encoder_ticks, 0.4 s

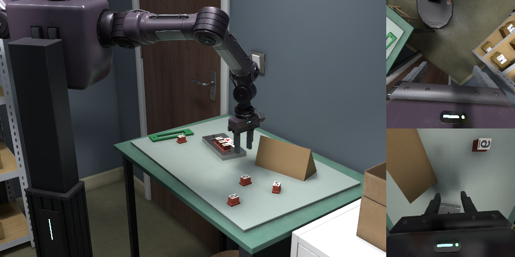R joints 61 108 -102 100 -50 2 27, 216 -576 86, 0 1 -100, -82 57 0, 48. L joints -9 135 30 129 -69 43 153, 363 252 408, 0 0 -100, 0 100 0, 110. Torso joints 921. Base. Camera -1292 -891 797, 88 29 -38, 31 -95 -2
2744,3278,888,3189,1483,2074,2350,48,1945,3580,2394,3516,1267,2534,3794,110,921,0,0,2048

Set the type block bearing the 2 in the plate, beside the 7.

2657,3326,843,3055,1596,2210,2000,48,1944,3581,2393,3514,1267,2534,3793,110,921,0,0,2048
